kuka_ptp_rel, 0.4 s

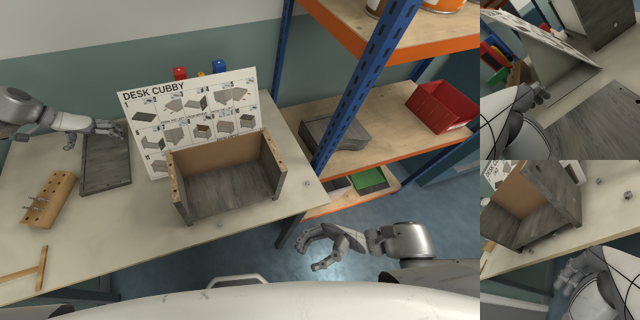R joints 6 82 -82 127 11 12 108, 224 -193 863, -45 84 -30, 84 29 -45, 46, tips 14 20 134, 25 82 135, 6 82 135, -12 83 131. L joints 54 63 -87 49 -31 62 73, 637 449 868, -2 0 -100, -23 97 1, 104, tips 6 39 115, 24 -142 112, 6 -143 112, -11 -143 108. Torso joints 795. Base. Head -5 56. Camera 125 -6 1482, 56 -5 -83, -9 -100 0

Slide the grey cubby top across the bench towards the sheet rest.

R: GRIP(46.1)
L: PTP_REL {A1 -0.01, A2 -0.30, A3 -0.01, A4 -0.51, A5 0.00, A6 -0.03, A7 -0.19}
